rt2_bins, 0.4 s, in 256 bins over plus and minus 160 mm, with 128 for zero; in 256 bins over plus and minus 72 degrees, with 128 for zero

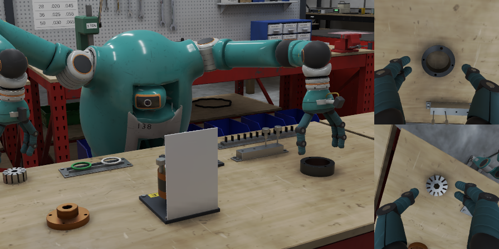R 347 -487 933, -12 -8 -99, -50 87 0, 72, tips 0 -45 146, 12 44 146, -12 44 146. L 677 231 931, 13 0 -99, -1 -100 0, 102, tips 0 60 146, 12 -59 147, -12 -59 147. Base. Camera 1627 -632 1320, -86 43 -26, 45 89 -2

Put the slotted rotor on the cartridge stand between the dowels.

0 129 128 114 128 128 128 110 128 128 128 128 128 128 128 128 128 128 128 128 128 128 128 47 128 128 128 128 128 128 128 128 128 128 128 128
